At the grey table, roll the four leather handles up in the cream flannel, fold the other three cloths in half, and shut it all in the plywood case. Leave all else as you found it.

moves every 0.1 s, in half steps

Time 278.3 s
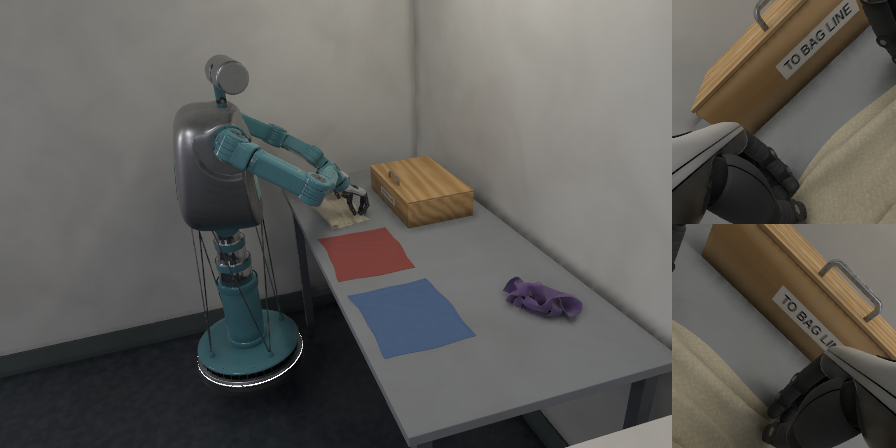C526 R499735753499600500596501527004t515536625i521555626m504556625e464675674 L484735797499600499404499473007t515466625i521443625m504445625e414677847

Rt500506499i500494499m500495500 Lt500494499i500504500m500505500
Rt500506500i500494499m500495500 Lt500493499i500504500m500505500
R500508497t500507500i500494499m500495500 Lt500493499i500504500m500505500
Rm500495500 L499508502i500504500m500505500
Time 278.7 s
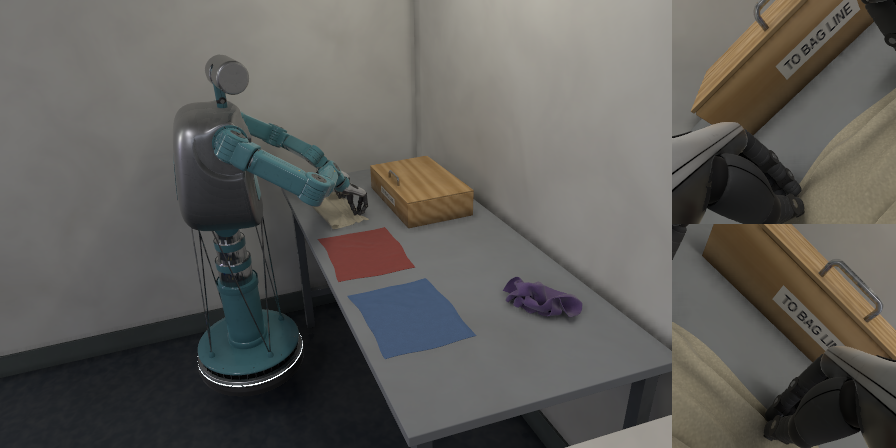C526 R499735753498600500596502527000t515540626i521551626m504551626e464675674 L484735797499600499404499472000t515462625i521448625m504450625e414677847

Rt501504499i500497499m500499500 Lt500494500i500504500
Rt502519493i499488495m501494497 Lt500498500i500505499
Rt504535485i497479490m501488494 Lt501489497i500506498m500503499
Rt506544477i496474485m502485492 Lt503474489i499516493m501509495
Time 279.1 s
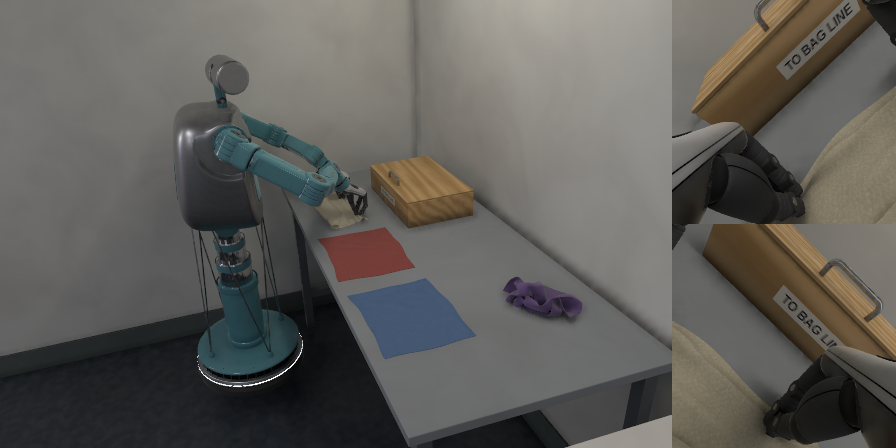C526 R499735753498600500596502527000t514543625i521544623m503550626e464675674 L484735797499600499404499472000t515461626i521449626m504452626e414677847

R501510498 Lt505461480i497524487m501513492
Rt507540478i496479487 Lt506459477i498526486m502514492
L499510504
Lm501513492
